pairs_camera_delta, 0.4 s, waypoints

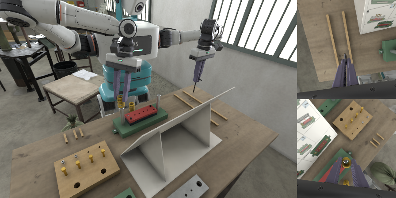R -114 -7 618, -14 92 36, -92 -26 30, 29. L 258 -106 811, -3 82 57, -85 28 -45, 4. Base. Camera 539, 4 -82 -58

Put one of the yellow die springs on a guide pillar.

R: position x=-1 y=+40 z=+28 grip=-29 | L: position x=+0 y=+0 z=+0 grip=-4 | base forward=+0 left=+0 turn_left=+0.0
